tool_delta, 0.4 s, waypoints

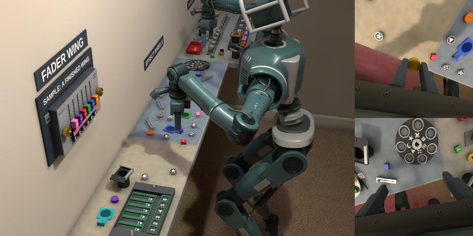R 148 867 2145, 1 100 0, 36 0 93, 110. L -1 888 1390, 0 100 0, 5 0 100, 24. Base. Camera 1885, 0 53 85, 100 0 0

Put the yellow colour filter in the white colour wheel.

R500500500 L489652501500500506491 B500500500
